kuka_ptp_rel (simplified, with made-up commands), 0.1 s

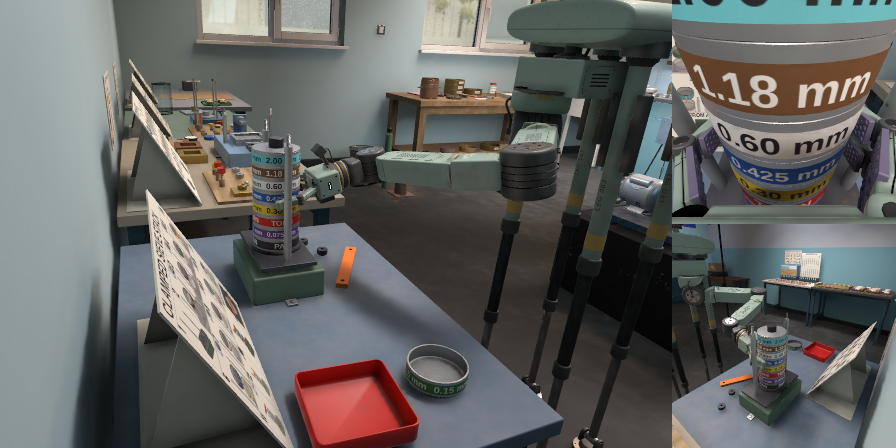R joints -50 89 101 121 -5 -70 85, 865 -70 201, 97 0 -25, 0 -100 0, 101. Torso joints 617. Base. Camera 1114 875 525, -36 -86 -37, -93 37 5

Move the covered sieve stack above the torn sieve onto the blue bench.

PTP_REL {A1 -0.26, A2 0.43, A3 -0.52, A4 0.88, A5 -0.67, A6 -0.57, A7 0.19}
GRIP(95.3)
